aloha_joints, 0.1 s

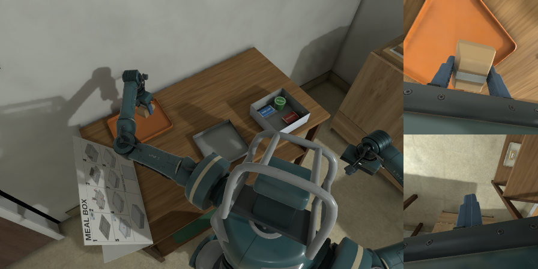R joints 94 39 -82 106 -84 99 -111, 431 -137 138, 1 0 -100, 0 100 0, 0. L joints 96 106 -85 69 -95 100 -28, 206 727 111, 0 -1 -100, 16 -99 1, 54. Torso joints 302. Base. Camera -196 -29 1075, 39 39 -83, 62 -78 -8
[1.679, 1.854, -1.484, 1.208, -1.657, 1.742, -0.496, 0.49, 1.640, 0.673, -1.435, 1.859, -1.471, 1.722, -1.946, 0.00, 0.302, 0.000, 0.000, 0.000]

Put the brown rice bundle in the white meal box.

[1.660, 1.860, -1.483, 1.440, -1.607, 1.740, -0.327, 0.40, 1.640, 0.672, -1.435, 1.859, -1.471, 1.722, -1.945, 0.00, 0.302, 0.000, 0.000, 0.000]
